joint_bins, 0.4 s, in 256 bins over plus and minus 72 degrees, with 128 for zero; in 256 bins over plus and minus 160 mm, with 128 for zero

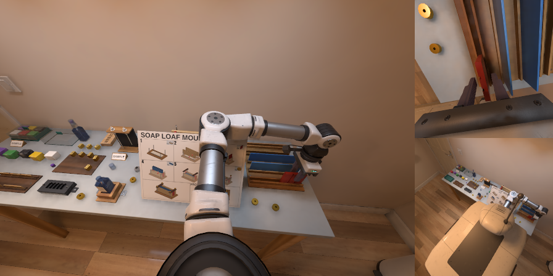R joints -9 95 95 99 85 85 0, 637 -335 946, 0 1 -100, 100 1 0, 34. Torso joints 690. Base. Camera 253 8 1487, 73 7 -68, 10 -100 0

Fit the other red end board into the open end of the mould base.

128 128 128 128 128 128 128 0 128 128 128 128
